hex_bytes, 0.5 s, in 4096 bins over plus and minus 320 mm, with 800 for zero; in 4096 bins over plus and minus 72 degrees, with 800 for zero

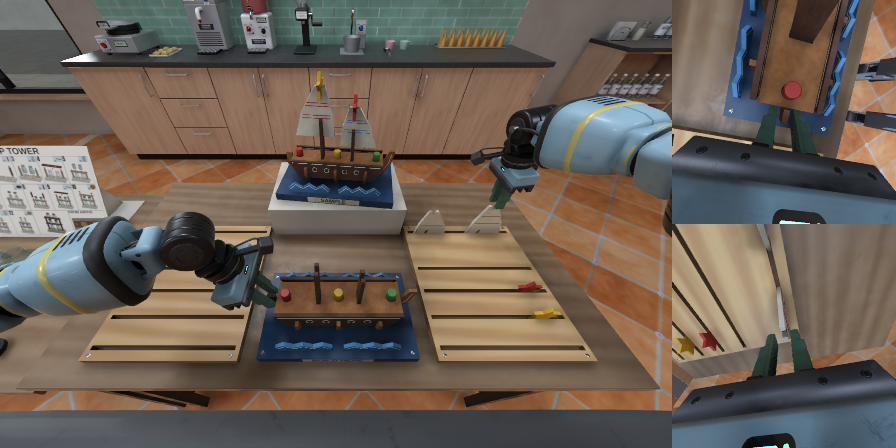R 439 414 472, 14 99 -1, 0 1 100, 19. L -141 468 223, 41 91 0, 0 0 -100, 20. Base. Head 0 47. Camera 543, 0 73 68, 100 0 0

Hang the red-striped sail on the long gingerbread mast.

81B8058A57F281C803D2C800800800800800800D11800800800800800
